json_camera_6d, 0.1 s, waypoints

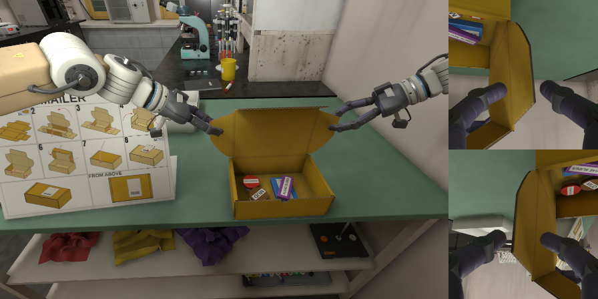R 289 -73 541, -75 34 57, -30 59 -75, 33, tips 0 -25 146, 0 25 146. L -26 -61 525, 71 28 65, -43 -56 71, 32, tips 0 25 146, 0 -24 147. Base. Head -3 38. Camera 463, 0 -78 -62
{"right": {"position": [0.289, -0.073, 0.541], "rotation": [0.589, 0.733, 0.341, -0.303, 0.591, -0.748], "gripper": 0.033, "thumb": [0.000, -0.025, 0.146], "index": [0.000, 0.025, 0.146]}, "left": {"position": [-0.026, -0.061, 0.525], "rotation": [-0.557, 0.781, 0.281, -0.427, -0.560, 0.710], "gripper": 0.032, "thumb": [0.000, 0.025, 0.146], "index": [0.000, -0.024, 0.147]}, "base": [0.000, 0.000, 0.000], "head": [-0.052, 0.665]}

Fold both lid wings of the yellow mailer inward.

{"right": {"position": [0.289, -0.074, 0.541], "rotation": [0.589, 0.733, 0.341, -0.303, 0.591, -0.748], "gripper": 0.025, "thumb": [0.000, -0.021, 0.146], "index": [0.000, 0.021, 0.146]}, "left": {"position": [-0.026, -0.061, 0.525], "rotation": [-0.563, 0.774, 0.289, -0.413, -0.567, 0.713], "gripper": 0.024, "thumb": [0.000, 0.021, 0.146], "index": [0.000, -0.020, 0.147]}, "base": [0.000, 0.000, 0.000], "head": [-0.049, 0.664]}
